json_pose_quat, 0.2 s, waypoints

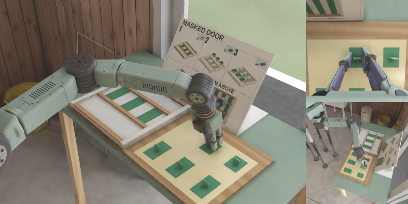R 884 -88 36, 31 6 -95, 22 -98 0, 27. Camera 273 -821 854, 39 72 -58, 88 -48 -1
{"arm": {"position": [0.884, -0.088, 0.036], "rotation": [0.016, -0.981, -0.108, -0.158], "gripper": 0.027}}

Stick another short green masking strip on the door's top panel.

{"arm": {"position": [0.885, -0.087, 0.035], "rotation": [0.015, -0.981, -0.108, -0.158], "gripper": 0.000}}
